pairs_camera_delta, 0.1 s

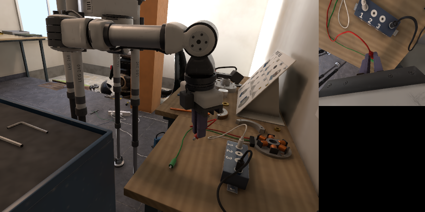R 101 63 485, 8 89 45, 35 40 -85, 11. Base. Camera 356, 7 -91 -40

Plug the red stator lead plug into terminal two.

position x=+27 y=+2 z=+3 rotation rx=+2.9 ry=+16.2 rz=-9.0 grip=-11 | base forward=+0 left=+0 turn_left=+0.0
